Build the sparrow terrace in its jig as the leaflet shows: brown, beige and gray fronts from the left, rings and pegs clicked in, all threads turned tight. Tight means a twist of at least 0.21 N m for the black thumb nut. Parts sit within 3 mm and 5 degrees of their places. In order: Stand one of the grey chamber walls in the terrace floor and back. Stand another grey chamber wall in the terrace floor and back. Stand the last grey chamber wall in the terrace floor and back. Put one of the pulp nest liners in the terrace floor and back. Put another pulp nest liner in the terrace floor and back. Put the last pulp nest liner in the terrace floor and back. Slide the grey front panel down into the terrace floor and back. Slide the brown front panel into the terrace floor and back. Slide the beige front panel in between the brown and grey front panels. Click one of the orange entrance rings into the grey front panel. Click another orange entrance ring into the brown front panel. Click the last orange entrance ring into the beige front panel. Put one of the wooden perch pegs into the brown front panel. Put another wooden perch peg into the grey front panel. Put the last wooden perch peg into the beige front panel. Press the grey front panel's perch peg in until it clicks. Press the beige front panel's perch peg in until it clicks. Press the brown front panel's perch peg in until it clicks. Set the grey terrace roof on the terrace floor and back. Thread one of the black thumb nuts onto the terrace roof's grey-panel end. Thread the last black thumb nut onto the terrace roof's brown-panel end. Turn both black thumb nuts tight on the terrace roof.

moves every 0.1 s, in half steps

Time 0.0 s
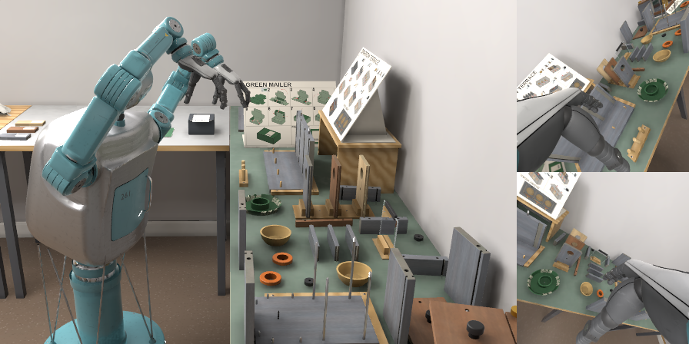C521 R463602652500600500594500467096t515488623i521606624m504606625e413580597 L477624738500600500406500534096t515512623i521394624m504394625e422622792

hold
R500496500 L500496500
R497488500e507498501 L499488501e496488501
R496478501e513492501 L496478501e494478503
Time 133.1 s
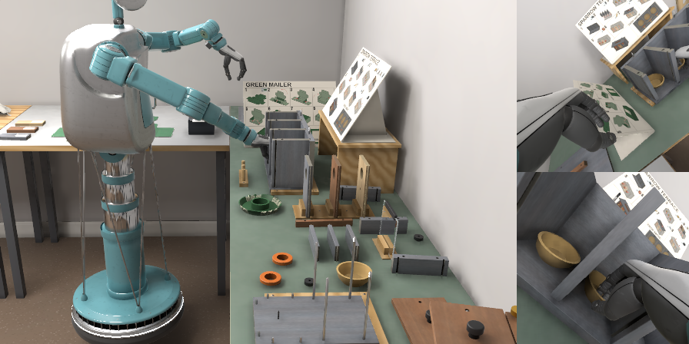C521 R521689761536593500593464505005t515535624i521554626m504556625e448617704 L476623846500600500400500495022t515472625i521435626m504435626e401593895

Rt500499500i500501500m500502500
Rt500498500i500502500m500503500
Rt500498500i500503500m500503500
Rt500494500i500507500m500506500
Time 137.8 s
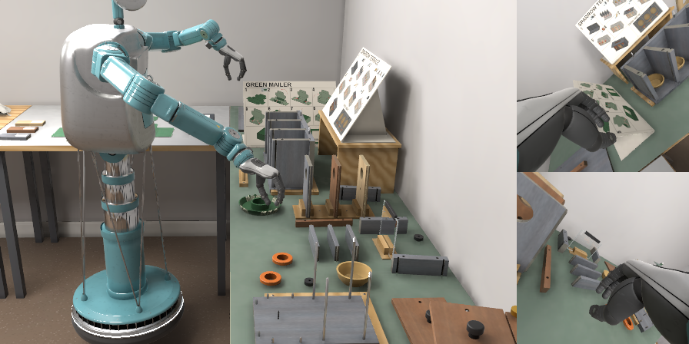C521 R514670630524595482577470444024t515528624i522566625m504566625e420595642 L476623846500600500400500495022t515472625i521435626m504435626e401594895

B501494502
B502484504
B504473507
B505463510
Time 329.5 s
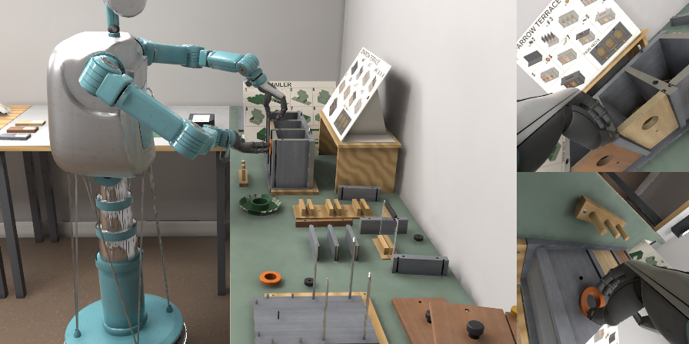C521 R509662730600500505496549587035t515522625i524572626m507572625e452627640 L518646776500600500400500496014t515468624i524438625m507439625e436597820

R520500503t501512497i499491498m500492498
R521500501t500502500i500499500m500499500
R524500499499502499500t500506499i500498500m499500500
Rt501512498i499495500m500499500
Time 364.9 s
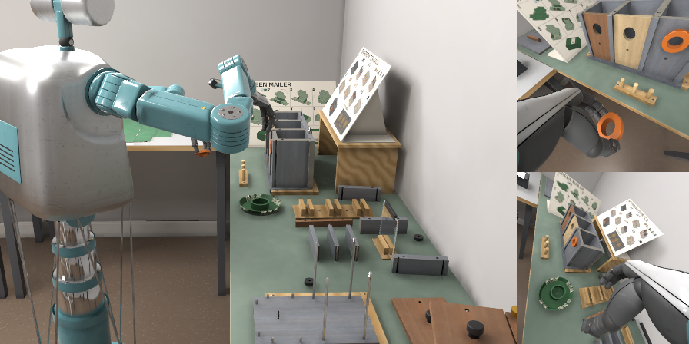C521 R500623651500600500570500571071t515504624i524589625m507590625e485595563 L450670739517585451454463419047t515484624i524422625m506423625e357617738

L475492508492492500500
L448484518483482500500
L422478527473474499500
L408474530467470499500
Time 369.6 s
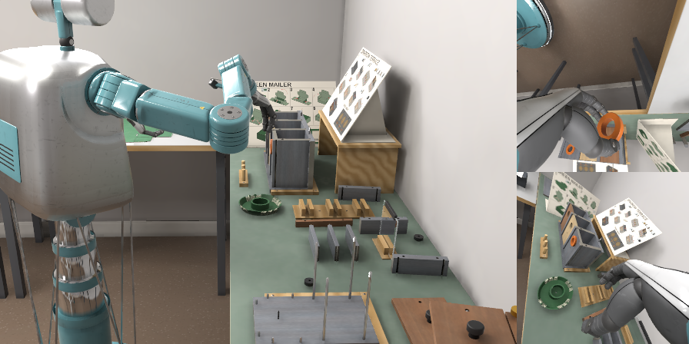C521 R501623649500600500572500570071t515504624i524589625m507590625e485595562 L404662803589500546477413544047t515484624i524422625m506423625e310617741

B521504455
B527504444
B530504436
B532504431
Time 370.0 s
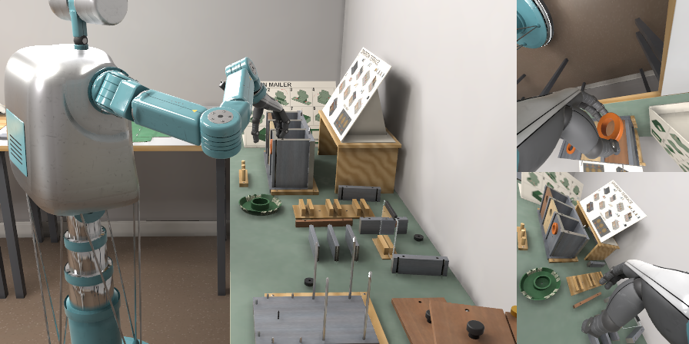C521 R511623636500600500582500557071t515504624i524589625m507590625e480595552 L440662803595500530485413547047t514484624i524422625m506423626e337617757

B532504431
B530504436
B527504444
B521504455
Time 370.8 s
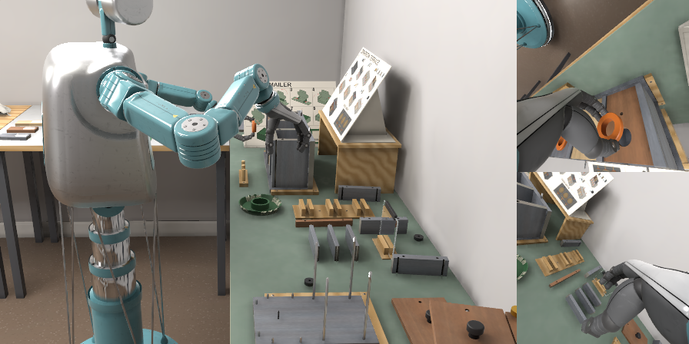C521 R520623611500600500594500534071t515504624i524589625m507590625e469595538 L495662791600500505498413550047t514484624i524422625m506423626e384617773

hold
hold
hold
hold
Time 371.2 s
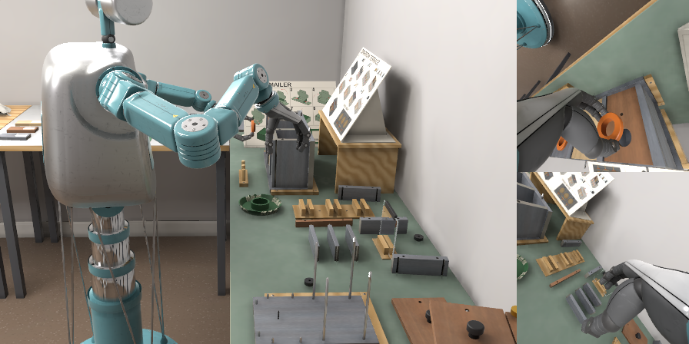C521 R520623611500600500594500534071t515504624i524589625m507590625e469595538 L495662791600500505497413550047t514484624i524422625m506423626e384617773

hold
L516500501
L531500500
L537500500
L533500501
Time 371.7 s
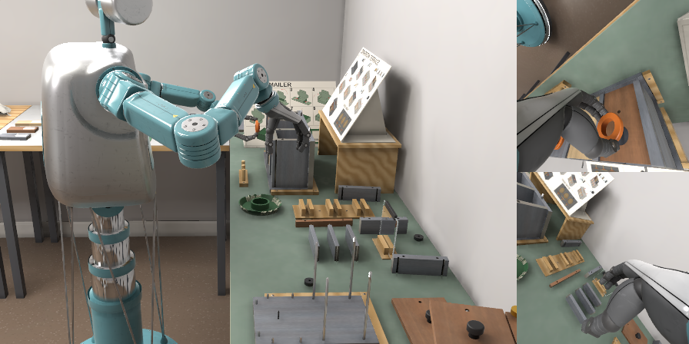C521 R520623611500600500594500534071t515504624i524589625m507590625e469595538 L500662791600500505498413550047t514484624i524422625m506423626e389618772

L520500500
Lt504471493
L500500500
hold
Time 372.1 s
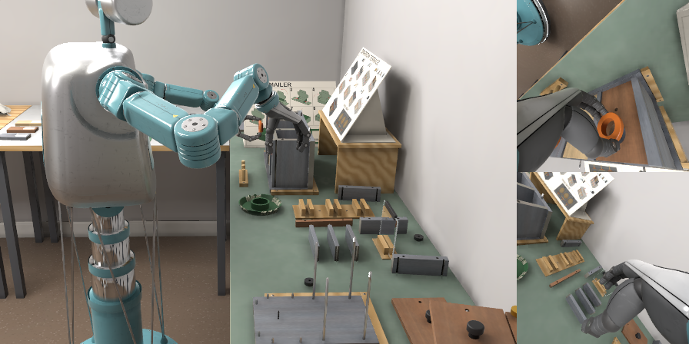C521 R520623611500600500594500534071t515504624i524589625m507590625e469595538 L502662791600500505497413550047t516484624i524422625m506423626e392618771

hold
L508498500500502500500
L517494500
L521492501
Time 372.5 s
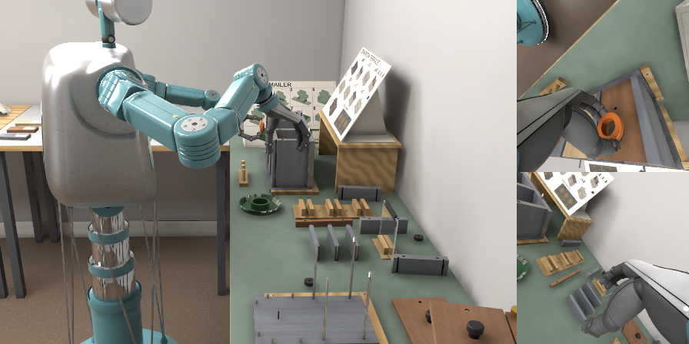C521 R520623611500600500594500534071t515504624i524589625m507590625e469595538 L504662791600500504498413550047t516484624i524422625m506423626e394618771

L520494500
L516498499
L510500499
L506502497
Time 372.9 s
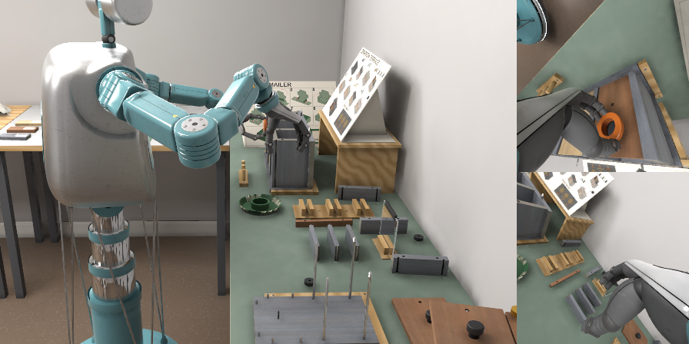C521 R520623611500600500594500534071t515504624i524589625m507590625e469595538 L507661791600500504498413550047t516484624i524422625m506423626e397618770

L507504496
L508502497
L510500499
L510498501
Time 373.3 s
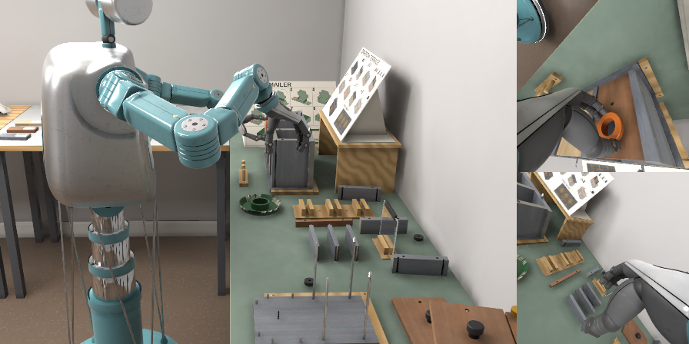C521 R520623611500600500594500534071t515504624i524589625m507590625e469595538 L509661790600500504498413550047t516484624i524421625m506423626e399619769

L510498501
L510498501t501470492
L511498500
hold
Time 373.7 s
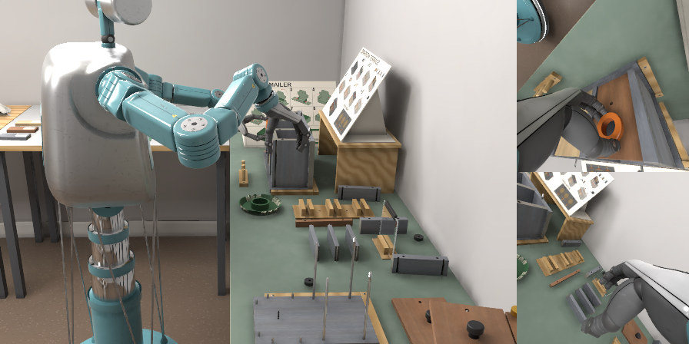C521 R520623611500600500594500534071t515504624i524589625m507590625e469595538 L509662791600500504498413550047t516484624i523422625m506423625e400619768

hold
R503506528500498500500t500503500i500497500m500497500 L507498501t500477496i499512499m500510498
R503510557500496500500t500509500i500492500m500492500 L504500501t500492499i500504499m500504499
R504512583500494500500t500512500i500488500m500488500 Lt500501500i500499500m500499500
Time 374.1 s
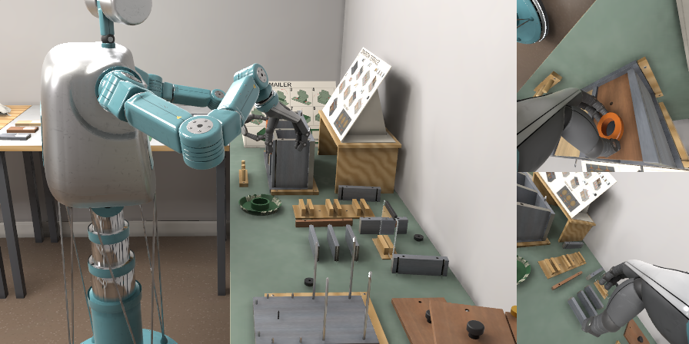C521 R520624617500600500594500535065t515507624i524586625m507587625e473597542 L509662791600500504498413550047t516485624i524421625m506423625e400619768

R503512599500492500500t500512500i500488500m500488500 Lt500501500
R501514606500490500500t500511500i500488500m500488500 Lt500501500i500498500m500498500
R503516607500490500500t500510500i500488500m500488500 L503498500t500502500i500497500m500497500
R503516607500492500500t500509500i500488500m500488500 Lt500506500i500494500m500494500
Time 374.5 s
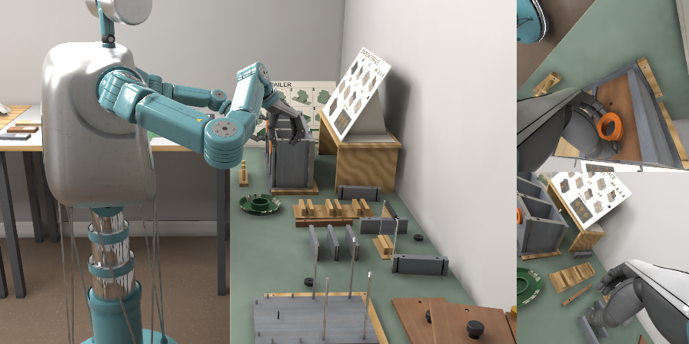C521 R520627638500600500591500541036t515521624i524571626m507571625e483603561 L509662791600500504498413550052t516487624i524419625m506421625e400619768

R501514606500492500500t500510500i500494500m500493500 Lt500507500i500493500m500493500
R500514607501492499500t500509500i500494500m500495500e525504591 L496500499t500507500i500493500m501493500
R500514607501490499500t500502499i500497499m500498499 L490500499500502500500i500494500m501494500
R501514606501490499500t501508497i499492498m500493498 L482502499t500499500i500499500m501499500
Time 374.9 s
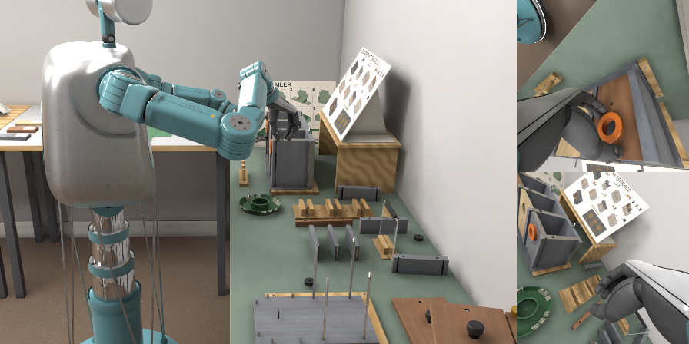C521 R521630661500600500588500547018t515530624i524562625m507563625e489605581 L509661791600500504498413550066t516494624i524411625m506413625e399619769

R501516606500490500500t499500500i500499500m500499500 L479500499i500504500m500502500
R500514607501492499500t500508498i500497499m500497499 L483500500i500505500
R500514607501492499500t501513496i499495498m499495498 L494500500
R501514606501492499500t500498501i500502501m500501501 Lt499499500
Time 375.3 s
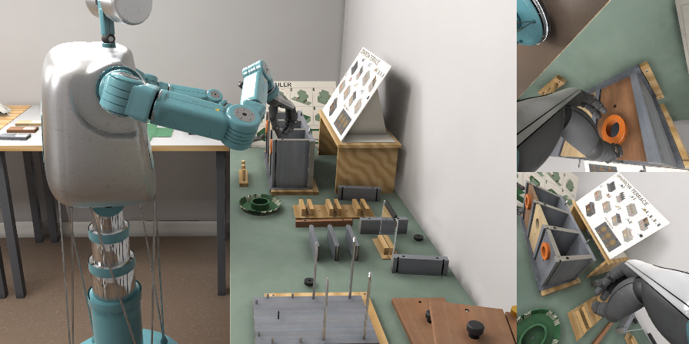C521 R521633683500600500585500552006t516538622i523558624m506559624e489605601 L505661791600500503498413550062t516492624i524415625m507415625e395618770

R501514606500490500500t500501500i500499500m500499500
R503514607501490499500t499492503i501505502m500504502
R501518603501492499500m500502501e474476593
R500528588501494499500e474472576
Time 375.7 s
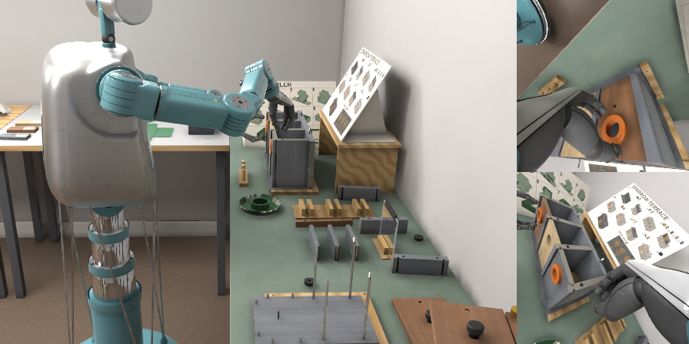C521 R521636706500600499582501558011t515534624i524560625m506560625e485601622 L506662791600500503498413550061t515491624i524415625m506415625e396619770

R501538566501494499500i500501500e477476559
R503544537503496500500e487488530
R504542513e497498508
R503528500
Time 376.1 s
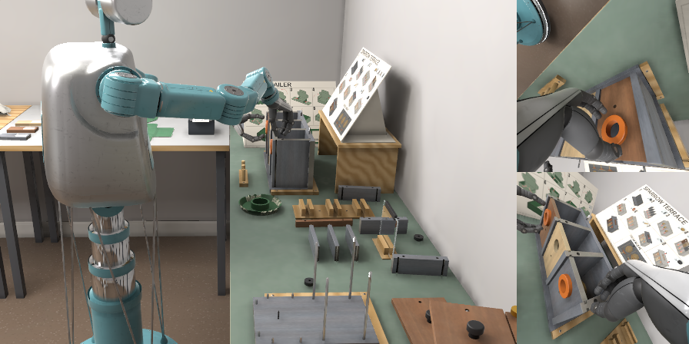C521 R521644715500600500580500560014t515533624i524561625m506561625e482598630 L506662791600500503498413550061t515491624i524415625m506415625e396619770

hold
hold
hold
Lt500494500i500506500m500505500
R500502500 L500500500500498500500t500488500i500511500m500511500
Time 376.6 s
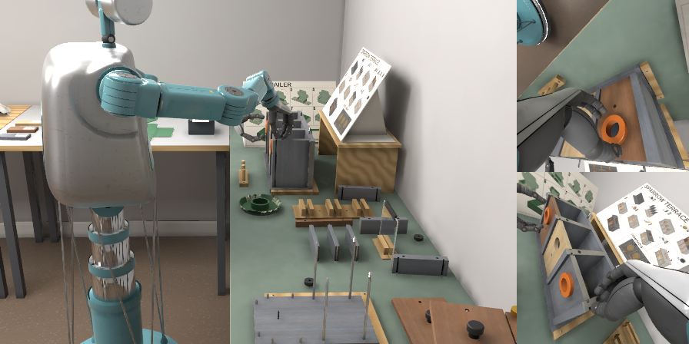C521 R521646715500600500580500560014t515533624i524561625m506561625e482599630 L506661791600500503498413550059t515490624i524416625m506416625e396619770

R500506500 Lt500488500i500512500m500512500
R500512500e501496501 Lt500499500i500501500m500501500
R500514500e503494500 Lt501493499i500503499m500503499
R501516499e501496499 Lt500501500i500502500m500502500
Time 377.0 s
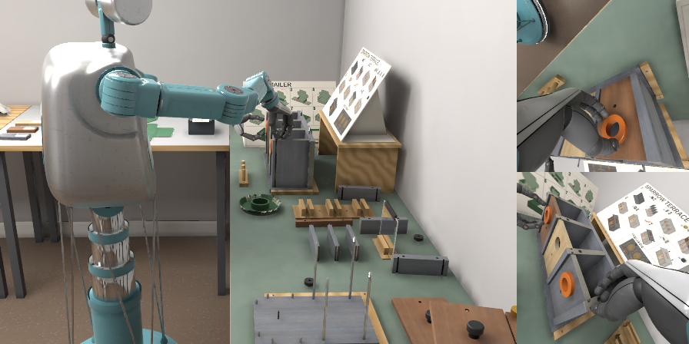C521 R521647715500600500580500560014t515533624i524561625m506561625e482598630 L505661791600500504498413550042t515482624i524424625m506424625e395619770

R501518499 L506502500t500497500i500505500m500504500
L510502501t500498501m500504501
Rt501499501m500501500 L516502501t501490498i499504499m500504499
L518500501t500499500i500501500m500501500
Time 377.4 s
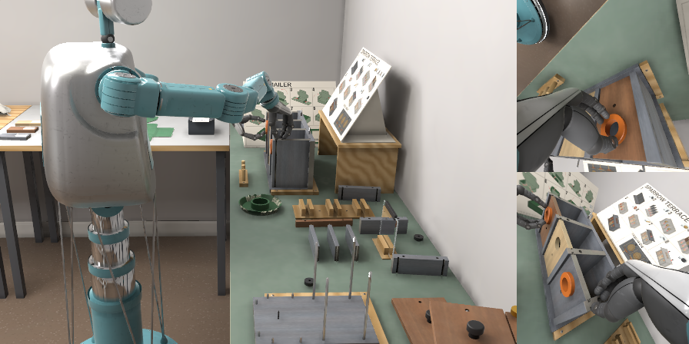C521 R521647715500600500580500560014t515533624i524561625m506561625e482597630 L507661791600500504498413550032t515477624i524430625m506429625e397619769

L518500501t500495499i500502500m500503499
L521500501t501489498i500505500m500505499
L521500501t502481495i499509498m500509497
Rt502497501 Lm500507498
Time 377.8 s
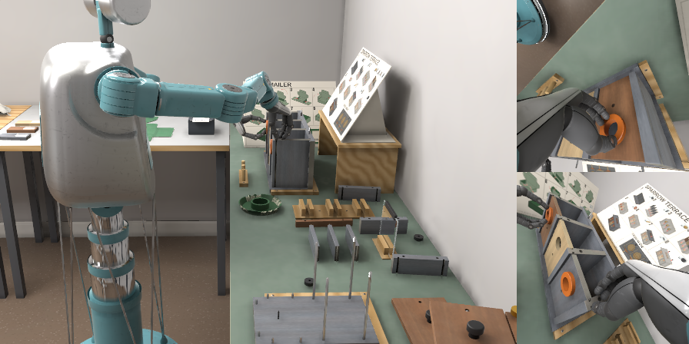C521 R520647715500600500580500560012t514534624i524561625m506562625e482597630 L507662791600501504499413550028t514476624i523430625m506435623e399619769

R504518501t502496501m500499500 Lt502485497i500507499m500502500
Lt502490498i500505499m500497501
Rt503495501 L521500499t502493499i500503500m500495502
L524500499t502497500i500502500m500495502
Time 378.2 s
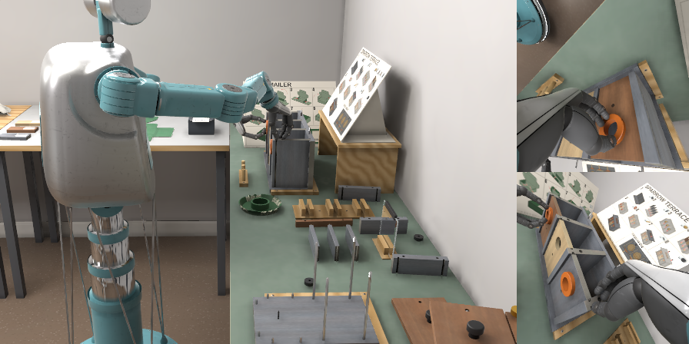C521 R521647715500600500580500560012t514534624i524561625m506561625e482597630 L507662791600501504499413550028t513476624i523430625m506435623e399619769

L531498497t502498500i500501500m500496501
Rt503495502m500501500 L535498496t502499500
L535496496i501499501m500496501
Rt503494502 Lt502498500
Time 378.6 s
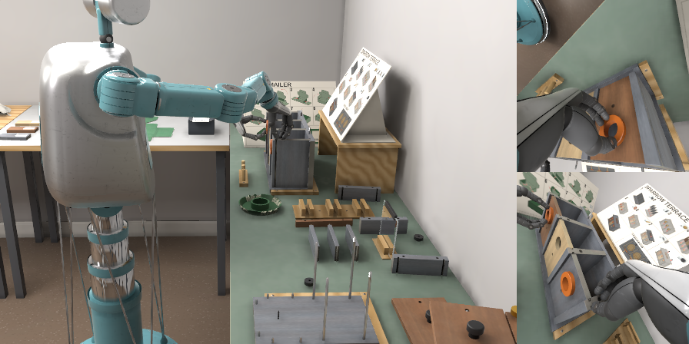C521 R520646715500600500580500560012t515534624i524561625m506561625e482597630 L508662791600502504499413550030t513478624i523432624m506434624e400619768

Rt503493502 L535494499t502494499i501500501m500498501
L534494500t503490499i500502501m500500501
L535494499t503487498i500503501m500502500
Rt502493501 L535496499t503486497i500503500
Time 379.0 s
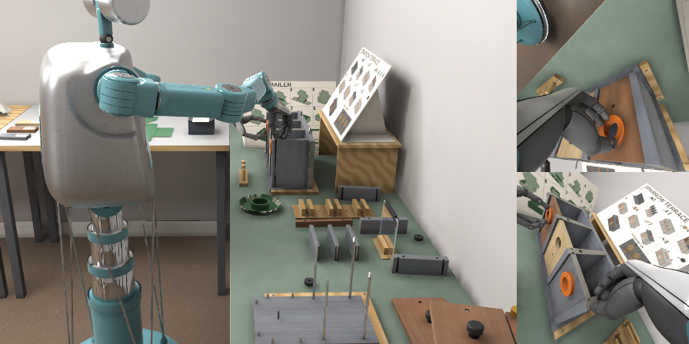C521 R520646715500600500580499560013t516533625i524561625m506562625e482597630 L508662791600502504500413550030t513478624i523433624m506434624e400619768

Rt502493501 Lt503488498m500501500
Lt503491498i500501500m500499500
Rt501493501 Lt503493499i500500501m500498501
Lt502494499m500497501
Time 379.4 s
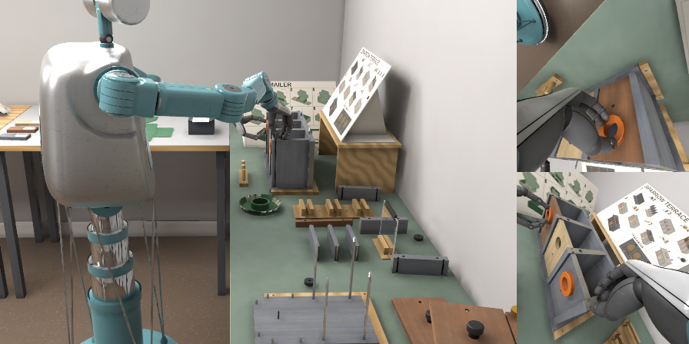C521 R520647715500600500580499560014t516533624i524561625m506562625e482597630 L508662791600502504499413550030t513478624i523432624m506435623e400619768

Rt501493502 Lt503492499m500498501
Rt500493502 L531496497t503490499i501501501m500499501
Rt500503499i500498499m500498499 L516496496
R504514501t499499500i500500501m500499500 L501496499
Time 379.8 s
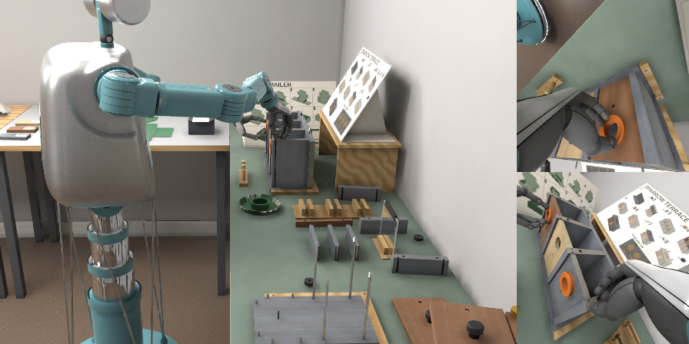C521 R521646715500600500580500560014t516532624i524561625m506562625e482597630 L508662791600502504499413550030t513478624i523432624m506434624e399619769

R503504500i500501500 L493498499t502492499m500499500
R504494499i500501500m500501501e504488499 L489500497t501496499i500501500m500498500
R503494497t499499501 Lt501498499i499500500
L494500500t500503500i500497500m500496501
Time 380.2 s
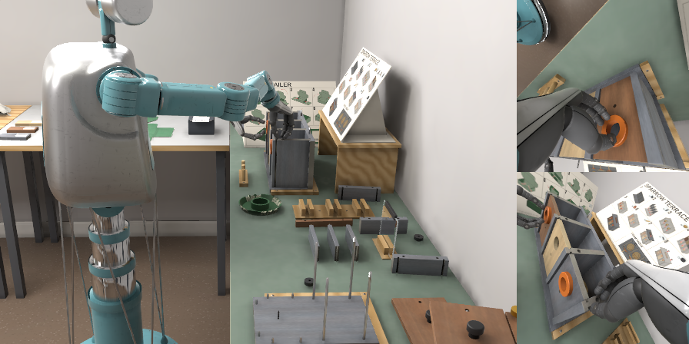C521 R521646715500600500580500560015t515531624i524561625m506561625e483596629 L506662790600500504498413550026t515473623i524432625m506432624e396619770

Rt500501500 Lt500504501i500497501
Lm500498501
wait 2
L500502500
L499502501
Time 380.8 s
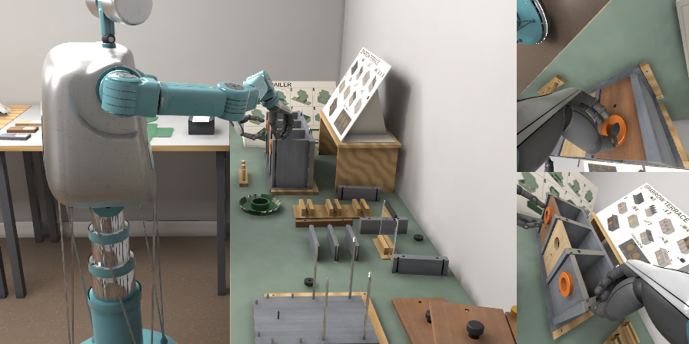C521 R521646715500600500580500560014t515532624i524561625m506561625e483596629 L505661791600500504498413550033t515477624i524429626m506429625e395619770

hold
hold
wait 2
L497500500t500505500i500495500m500495500
L492500500t500511500i500490500m500489500
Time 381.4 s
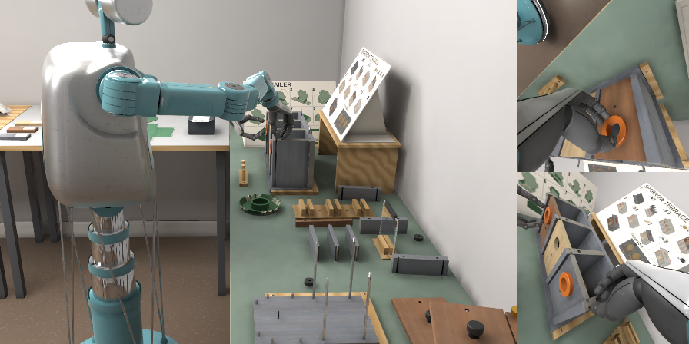C521 R521646715500600500580500560014t515532624i524561625m506561625e483596629 L505661791600500504498413550033t515477624i524429626m506429625e395619770

L484500499t500513500i500487500m500487500
L479500499
L476500499
L476500499
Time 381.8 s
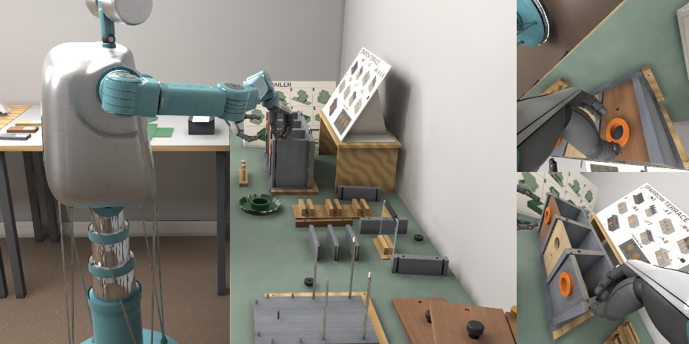C521 R521646715500600500580500560014t515532624i524561625m506561625e483596629 L501661791600500504498413550059t515490624i524416626m506416625e390618771

L484500499
hold
hold
L500502500
hold
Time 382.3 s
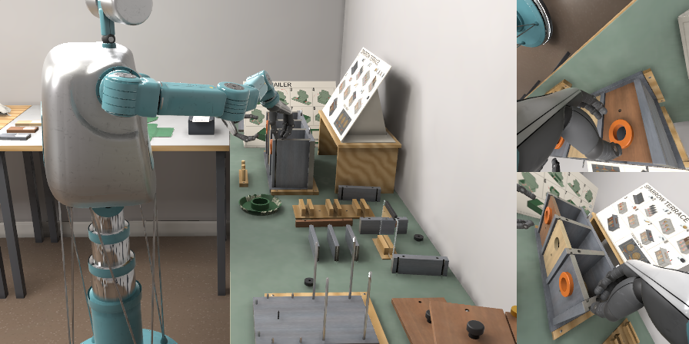C521 R521646715500600500580500560014t515532624i524561625m506561625e483596629 L499662790600500504498413550060t515490624i524416626m506416625e388618772

R500486500t500494500i500506500m500506500 L489500500501502501500
R501462499t500489500i500511500m500511500e506472497 L469496497506506506500
R504454479500498500500t500484500i500516500m500516500 L460490494516514513500
R507470442500492500500t500482500i500517500m500518500 L473484490527522521500
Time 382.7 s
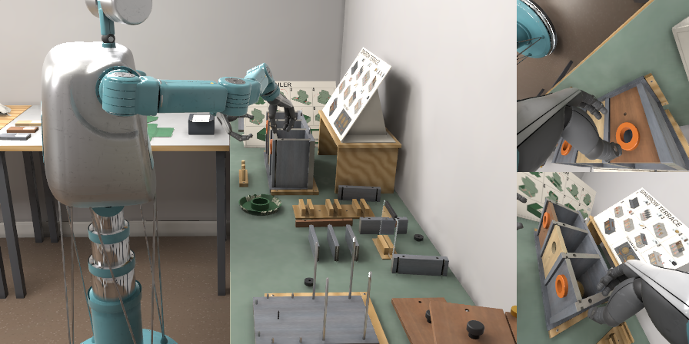C521 R521639712500600500579500561039t515520625i524574625m506574626e484592627 L493660789600506498507410543060t515490624i524416626m506416625e384615774

R511496412500488500500t500482500i500518500m500518500 L486478489534528526500
R513516400500488500500t500487500 L490476487537532528500
R510524400499488501500e524514394 L489476486538532530500
R509524404499486501500e516510397 L489476489538530530500
